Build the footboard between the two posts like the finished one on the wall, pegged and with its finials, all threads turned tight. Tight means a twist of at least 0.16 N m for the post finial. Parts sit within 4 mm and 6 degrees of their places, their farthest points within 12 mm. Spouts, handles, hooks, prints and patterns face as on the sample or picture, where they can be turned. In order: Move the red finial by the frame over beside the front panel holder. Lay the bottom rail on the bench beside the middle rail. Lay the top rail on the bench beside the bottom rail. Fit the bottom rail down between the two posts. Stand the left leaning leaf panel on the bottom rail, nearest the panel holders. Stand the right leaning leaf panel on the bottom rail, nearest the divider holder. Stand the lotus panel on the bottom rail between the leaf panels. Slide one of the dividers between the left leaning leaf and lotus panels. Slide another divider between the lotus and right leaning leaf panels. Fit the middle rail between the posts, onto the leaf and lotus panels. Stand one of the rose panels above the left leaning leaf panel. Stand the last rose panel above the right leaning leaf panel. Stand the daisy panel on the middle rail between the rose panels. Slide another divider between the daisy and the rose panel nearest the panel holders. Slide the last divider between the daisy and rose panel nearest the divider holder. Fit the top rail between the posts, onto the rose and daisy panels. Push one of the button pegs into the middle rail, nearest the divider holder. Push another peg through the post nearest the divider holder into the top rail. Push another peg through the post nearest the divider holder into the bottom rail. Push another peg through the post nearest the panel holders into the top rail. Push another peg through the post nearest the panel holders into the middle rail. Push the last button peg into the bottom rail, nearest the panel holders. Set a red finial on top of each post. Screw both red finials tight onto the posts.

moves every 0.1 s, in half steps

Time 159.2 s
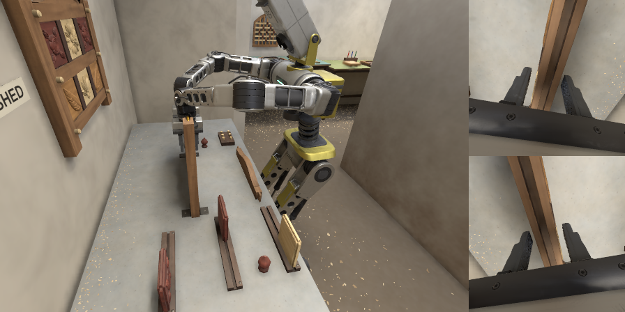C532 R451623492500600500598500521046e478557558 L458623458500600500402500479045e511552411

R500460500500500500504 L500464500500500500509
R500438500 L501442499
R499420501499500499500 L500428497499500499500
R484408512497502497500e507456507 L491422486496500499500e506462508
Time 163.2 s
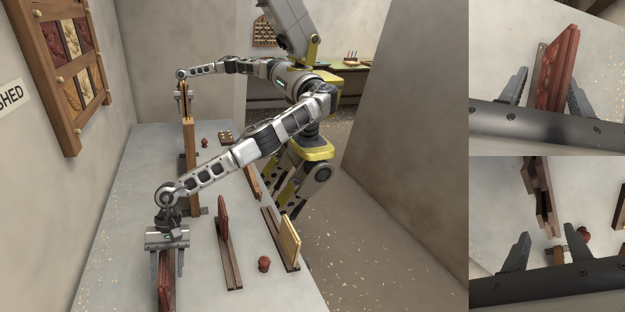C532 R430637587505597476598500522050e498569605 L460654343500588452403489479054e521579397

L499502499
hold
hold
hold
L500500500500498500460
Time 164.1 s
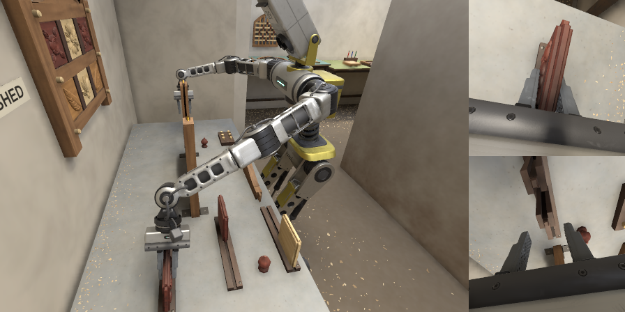C532 R430637587505597476598500521050e498569605 L460654343501588452403489478022e521580398

hold
hold
hold
L497480500
L496458502
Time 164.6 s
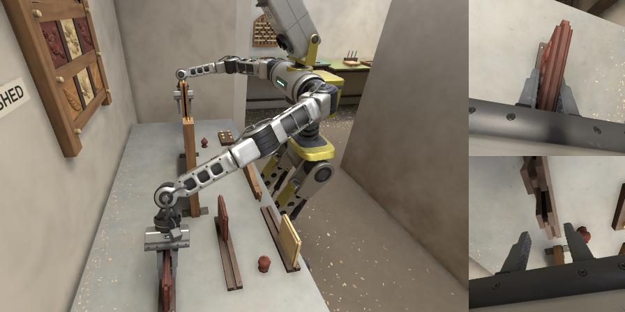C532 R430637587505597476598500521050e498569605 L460653344501588453403490478022e521579398

L493432510500502503500e520440466
L490416526e521426471
Re500500500 L485402543500504503500
L482396556500504503500e516432482
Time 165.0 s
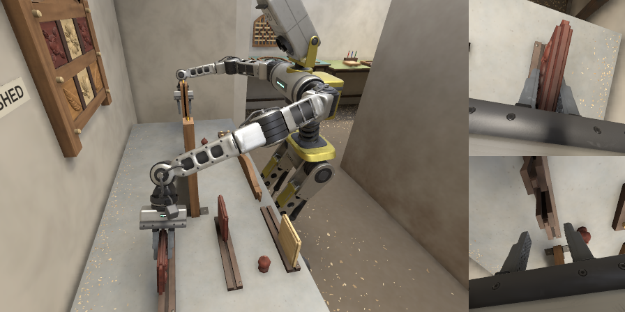C532 R430637587505597476598500521050e498570606 L458636349498588452403488480022e525564392

L476392562499506504500e514438491
L478400563500506503500e508446500
L474398568500506503500e499446510
L474398571500506503500e497450516
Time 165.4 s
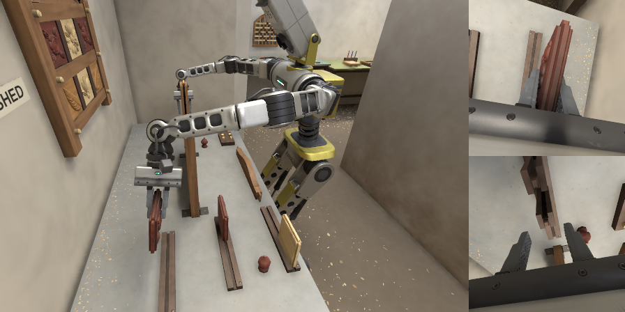C532 R430637587505597476598500521050e498569605 L453614362494588453402485484022e527552391

L475400572499506504500e491452519
L478402572500504503500e491452525
L483404576500504503500e487454529
L486406579500504500500e488456535
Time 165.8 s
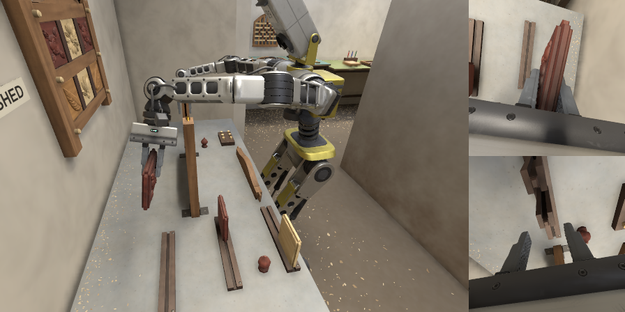C532 R430637587505597476598500521050e498569605 L448593378490587453402482488022e525541396

L493408582e486456539
L497412587e485454543
L503416589500500497500
L509420592500498494500
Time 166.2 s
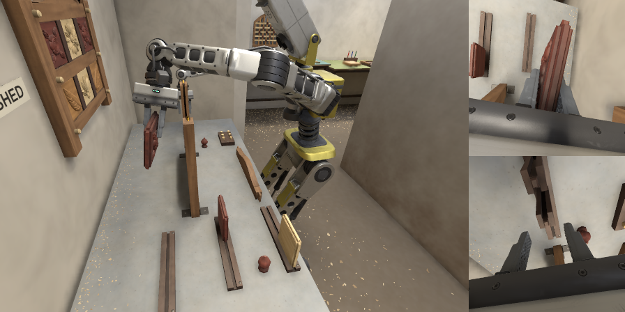C532 R430637587505597476598500521050e498569605 L447574396491588453402484489022e522532405

L519424595501496493500
L526430599502496491500
L533436600501494490500e492460563
L536442603502492489500e497454572
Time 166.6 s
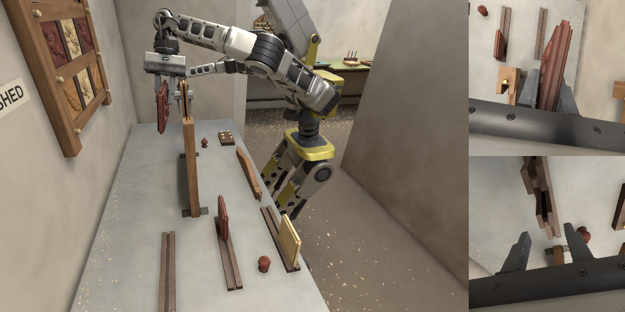C532 R430637587505597476598500521050e498569605 L453558417498588453402490486022e520524417

L538452604502492489500e501456576
L538468601501492487500e502466575
L533496583501494490500e500478557
L524518562501496493500e499492531
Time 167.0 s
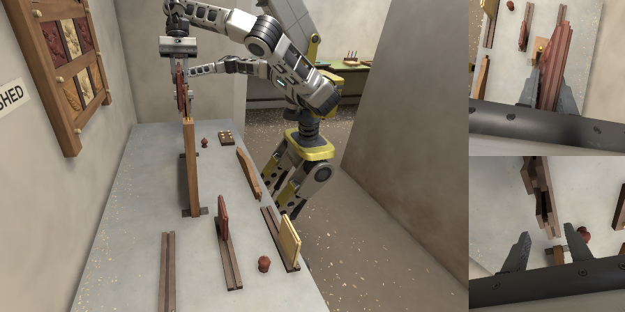C532 R430637587505597476598500521050e498569605 L461552438508588454402498480022e520516432

L515534535e495500509
L505536515500498497500
L502524504
hold
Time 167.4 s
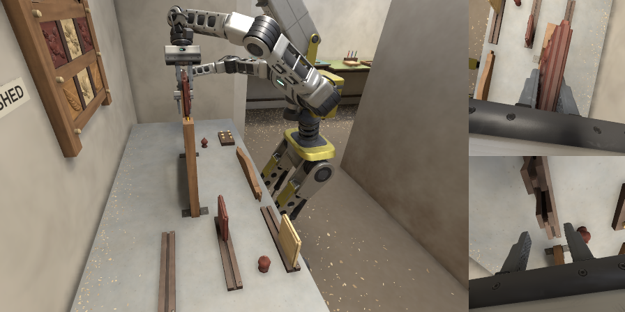C532 R430637587505597476598500522050e498569605 L462558443510588454402500479022e519517433

hold
hold
L499508501499498501500
L499520501
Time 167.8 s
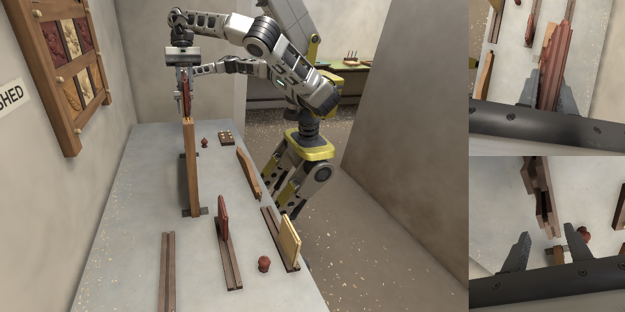C532 R430637587505597476598500521050e498569605 L462560444510588454402500478022e519517432

L499528501
L500534500
L500552500
L500570500e492516485
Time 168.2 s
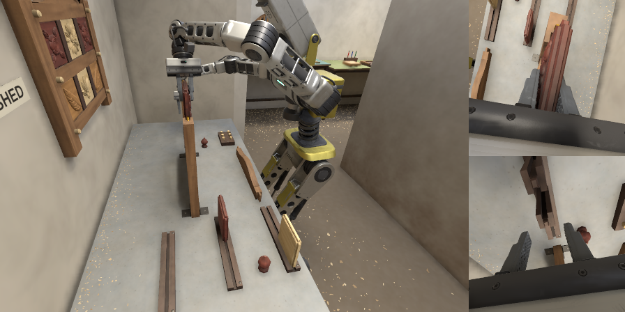C532 R430637587505597476598500521050e498569605 L462569444510588454402500478022e518520430

L500584500e488522486
L500590500e485528487
L500594500e481534488
L501588501e483532492
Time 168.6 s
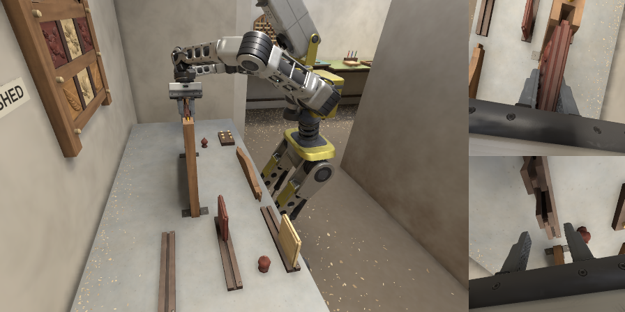C532 R430637587505597476598500521050e498569605 L462587443510588454402500478022e514526427

L501570501
L500548500
L500532500
L499522499
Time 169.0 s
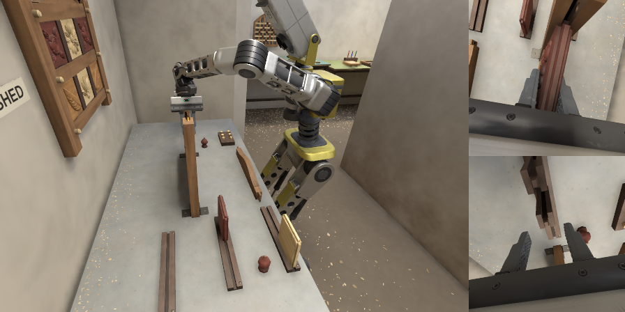C532 R430637587505597476598500522050e498569605 L462599443510588454402500478022e512531426

L501516496
L503512494
L503508494
hold
hold
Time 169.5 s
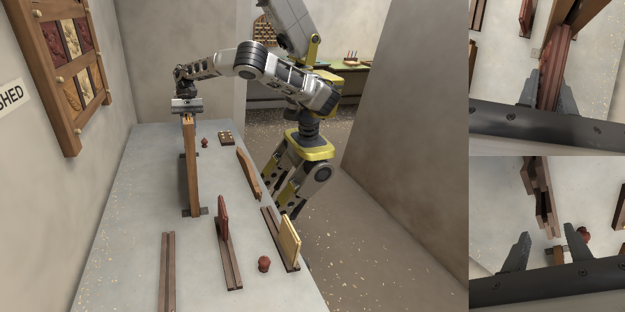C532 R430637587505597476598500521050e498569605 L463600443510588454402499478022e512532426

hold
L500504497
L500502497500500500523
hold
hold
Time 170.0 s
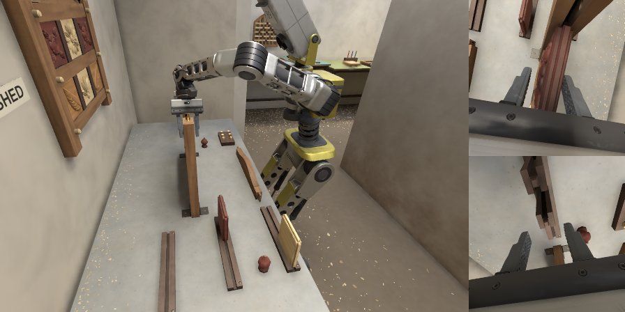C532 R430637587505597476598500522050e498569605 L463601443510588454402499478045e512532425

hold
L499496501
L500480500
L501460501500500500509
L501438501e513470506
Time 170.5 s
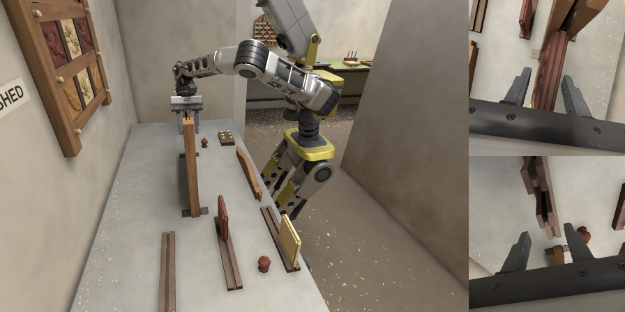C532 R430637587505597476598500522050e498569605 L463597443510588454402499478051e513530425

L503424500e520462505
L517422496507502501500e530462484
L536436492518504500500e542466454
L563466487528506501500e558474418
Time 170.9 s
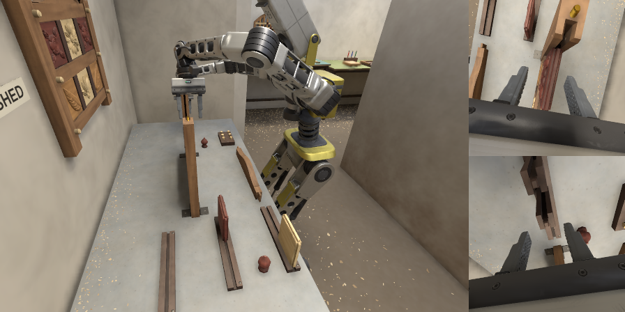C532 R430637587505597476598500522050e498569605 L466581442509591459402500479054e519522421

L583496483540508504500e575490387
L597528477547510505500e591518367
L598548470550510505500e602546363
L584564455547506508500e605572374
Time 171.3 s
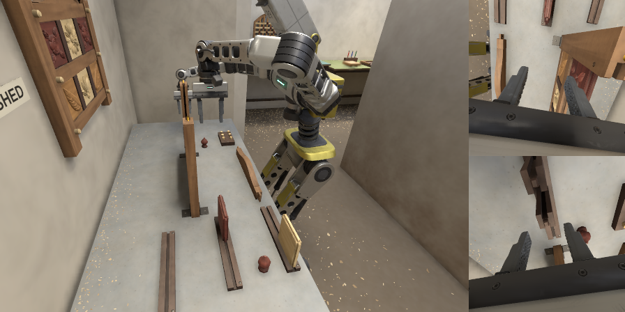C532 R430637587505597476598500522050e498569605 L485585437503599490401502487054e538525395

L565572440541502508500e609588391
L544578427536500505500e599592417
L524580419530496506500e588586442
L507582412523492505500e570574461
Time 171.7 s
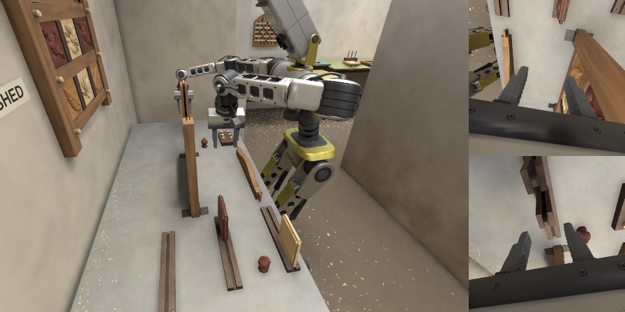C532 R430637587505597476598500521050e498569605 L496601423497598517401500487054e559544376

L497584411519492503500
L494588417516492503500
L496594424514492502500
L497594438510494501500
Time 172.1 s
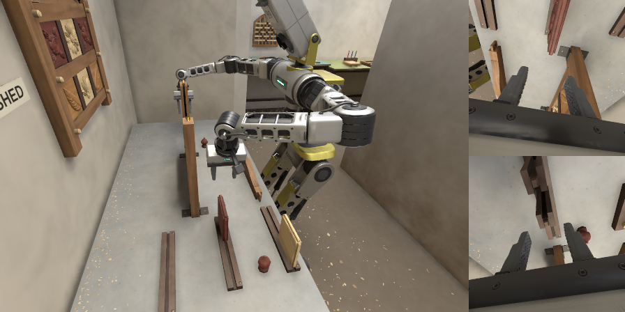C532 R430637587505597476598500521050e498569605 L495620405494595530402500481054e568555372

L496590456507496501500
L497572476e494530497
L498548490e492520500
L500524497e497506500
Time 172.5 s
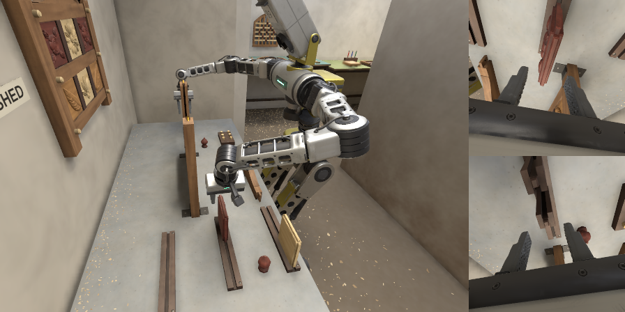C532 R430637587505597476598500521050e498569605 L495636398493594534402500479054e566561372

Le500500500
hold
L500500500
L500502500
L499516501
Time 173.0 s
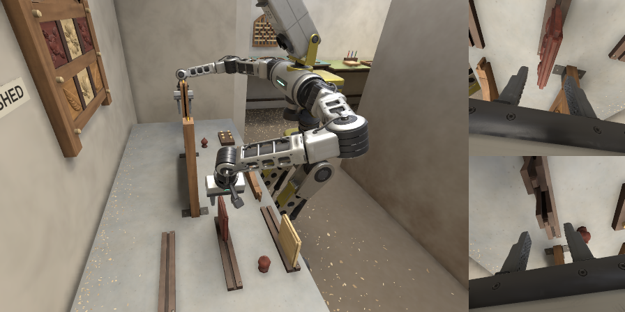C532 R430637587505597476598500521050e498569605 L494637398493594533402500479054e566561372

L500536503
L500558503503500500500
L501570501
L501562501
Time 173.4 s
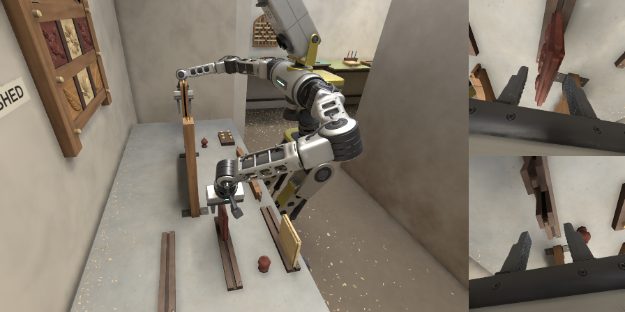C532 R430637587505597476598500521050e498569605 L494648399493594535402501479054e562564373

L500544500
L500522500
hold
L500500500
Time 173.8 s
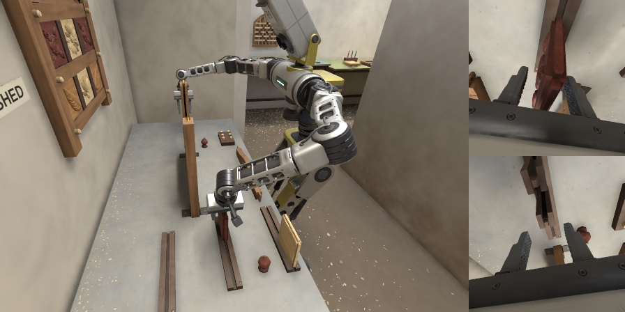C532 R430637587505597476598500521050e498569605 L495654399493594534402500479054e560566373

L500500500500500500460
L500500500500500500460
L500500500500500500460
L497500500499500501477
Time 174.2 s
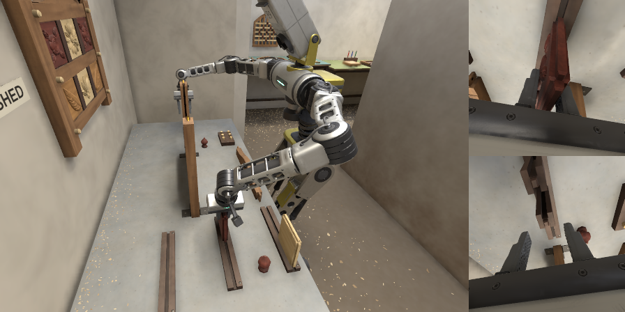C532 R430637587505597476598500521050e498569605 L495654399493594535402501479023e560566373

hold
hold
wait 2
L497484500
L497468500
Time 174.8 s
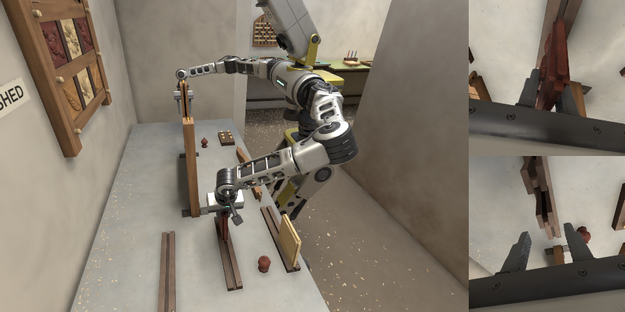C532 R430637587505597476598500521050e498569605 L495652399494594534402501479022e561565373

L497462506
L501464517
L503452535501500499500e510480501
L506436554
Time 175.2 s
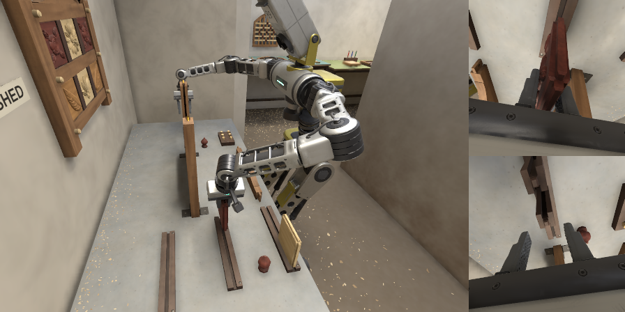C532 R430637587505597476598500521050e498569605 L495643404493594534402500479022e563563373

L505422569501500499500
L507414576
L507410579503502497500
L507410579
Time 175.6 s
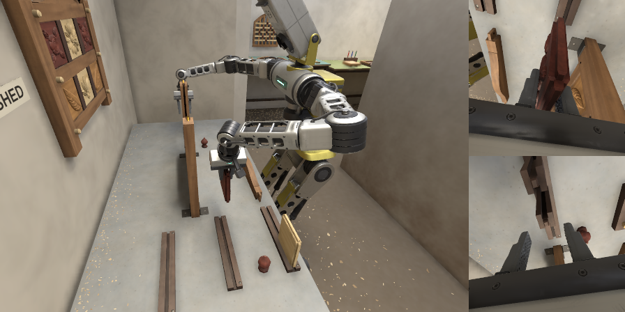C532 R430637587505597476598500521050e498569605 L496624421495594535402502480022e564558373

L500412581e474466508
L493414582e461458513
L485416586e446456521
L478418588503502500500e438456527
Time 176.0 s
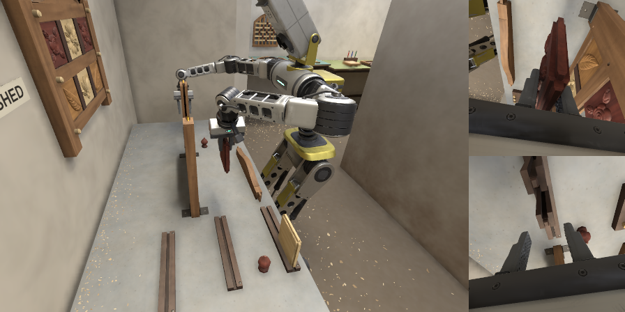C532 R430637587505597476598500522050e498569605 L494606438495594535402502480022e556550375

L470422586e432450536
L463426585e430446545
L456430587
L451434587
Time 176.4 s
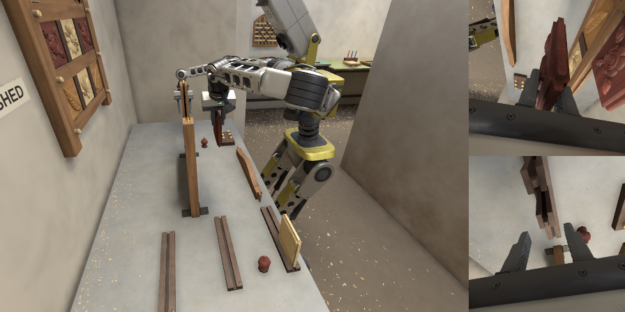C532 R430637587505597476598500521050e498569605 L486591457496594535402502481022e541539385

L446436586500498500500
L444440586e434458576
L441442587500500503500e439460582
L438444584e444468586
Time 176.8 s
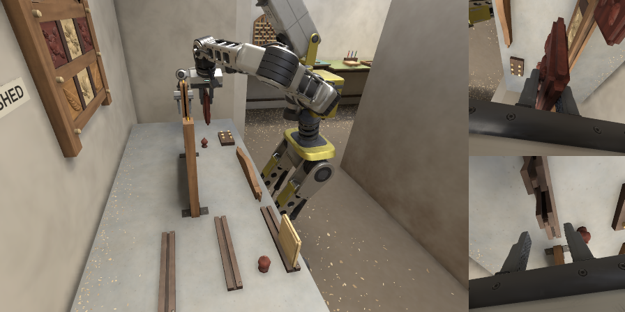C532 R430637587505597476598500521050e498569605 L474578476495594535402502480022e526530401

L436446583500498503500e447476592
L433446583e450482600
L432446584499498501500e455486610
L433448583e461494618
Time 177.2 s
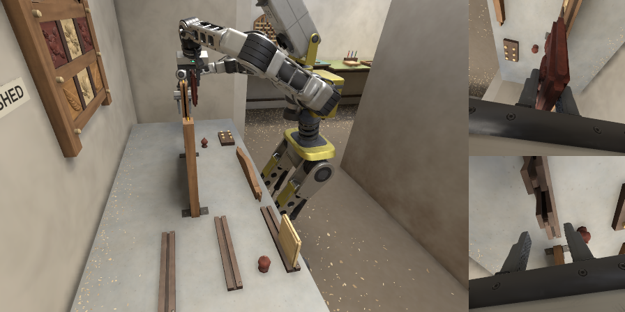C532 R430637587505597476598500521050e498569605 L460566494494594534402501479022e515526423

L439452577e469500621
L445458569500498503500e478508620
L457470550e488512600
L471482533e497512575
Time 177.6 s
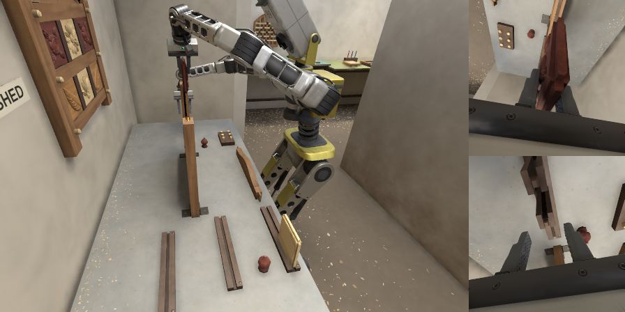C532 R430637587505597476598500521050e498569605 L449559507493594533402501479022e510528448

L485490514
hold
L499498499
hold
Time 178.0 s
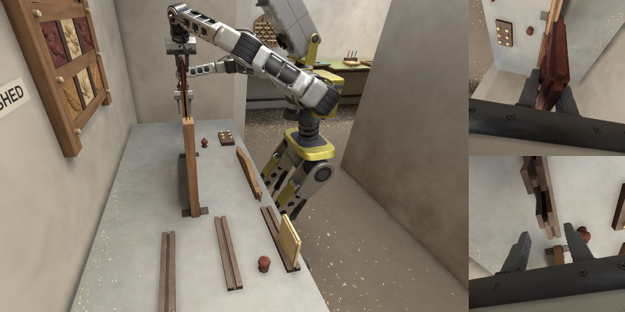C532 R430637587505597476598500522050e498569605 L448558508493594533402500479022e510528453

hold
L500510500501500501500
L501520499
L500526497
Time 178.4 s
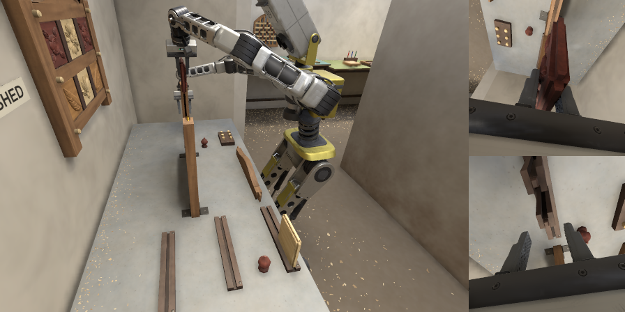C532 R430637587505597476598500521050e498569605 L448561508492594534402500479022e510529451

L500532500
L500552500
L500572500
L499584499e490526469
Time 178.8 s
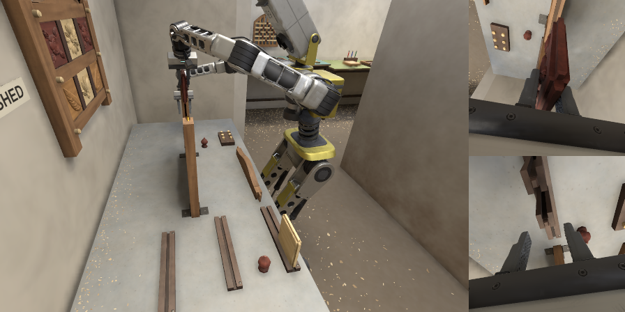C532 R430637587505597476598500521050e498569605 L448574508492594534402500479022e508532445

L499592499e489530474
L499594499e489532476
R500500500 L500590500e489534482
L501570499e491528489
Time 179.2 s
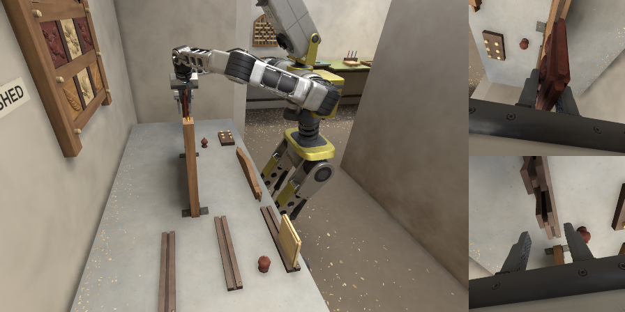C532 R430637587505597476598500522050e498569605 L448593508492594534402500479022e505539440

L500550500e493522496
L500532500e496514496
L499524501e497510500
L499518504
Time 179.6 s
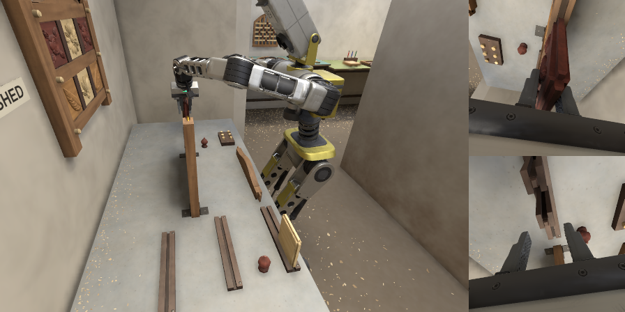C532 R430637587505597476598500521050e498569605 L448600508493594534402500479022e504543440

L499512507
hold
L499506504
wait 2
L499504501
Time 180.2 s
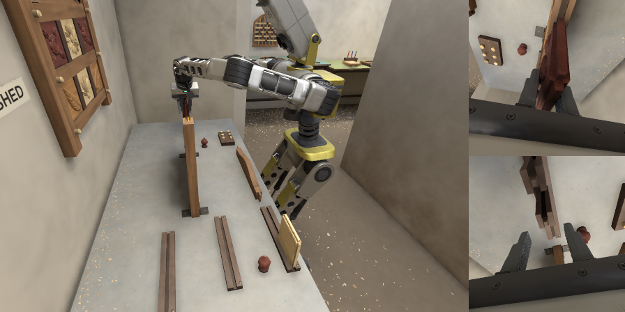C532 R430637587505597476598500521050e498569605 L448601509493594533402500479022e504543441

L499502501501500501523
hold
hold
hold
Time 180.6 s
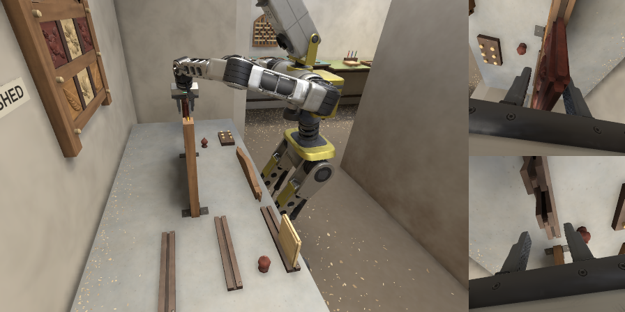C532 R430637587505597476598500522050e498569605 L448601509492594534402500479045e504544440

L501496501
L500482500
L500462500500500500509
L500440500
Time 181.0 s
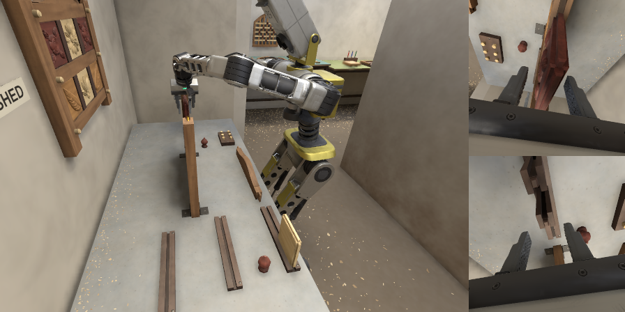C532 R430637587505597476598500522050e498569605 L448596509492594534402500479054e505542440

L503428497
L513428482500502500500e516462485
L527438467503502500500e521460459
L545458441506504500500e527468419
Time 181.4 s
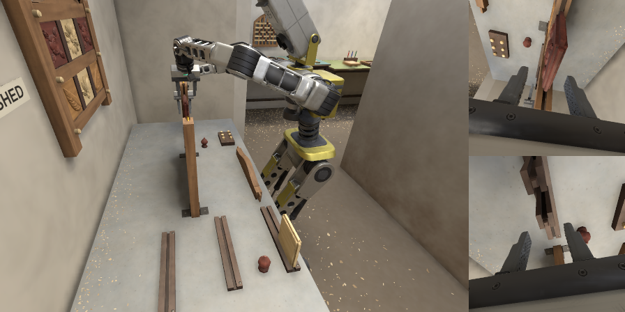C532 R430637587505597476598500521050e498569605 L452581504492593535402500480054e508535437

L560480422507506498500e536480392
L568500410507506498500e545492382
L572514409507506498500e552504383
L573526407507504498500e558514388
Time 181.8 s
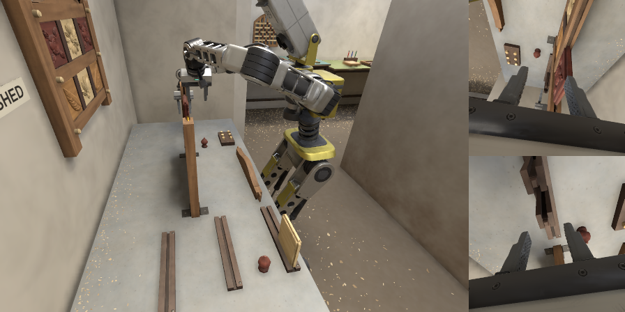C532 R430637587505597476598500521050e498569605 L467582485494591540401501484054e517532413

L573532407507504498500e564522396
L572536409506506497500
L570540410504506498500
L570542410506506500500
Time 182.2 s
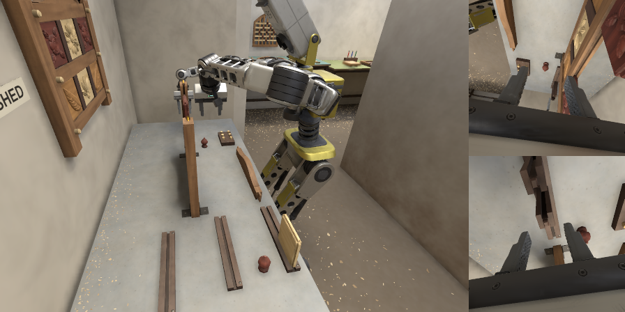C532 R430637587505597476598500521050e498569605 L480588468496590544401502487054e532539391

L570542410506506500500e590540427
L569544412504504498500
L569542412503504497500
L569544409500504497500
